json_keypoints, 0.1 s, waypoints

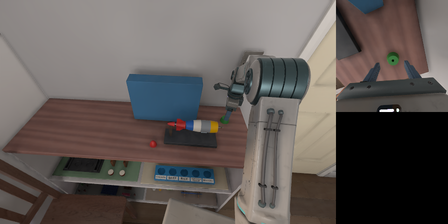R 630 44 905, 0 0 -100, 100 -6 0, 69. Base. Head 17 46. Camera 1 174 1493, 67 21 -72, 30 -96 0
{"arm": {"points": [630.0, 44.5, 1025.0, 585.8, 46.8, 904.9, 674.4, 41.9, 905.0]}, "base": [0.0, 0.0, 0.000], "head": [0.300, 0.799]}

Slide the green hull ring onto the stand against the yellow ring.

{"arm": {"points": [633.4, 42.2, 994.4, 589.0, 44.9, 874.4, 677.5, 40.2, 874.3]}, "base": [0.1, 0.0, 0.001], "head": [0.308, 0.800]}
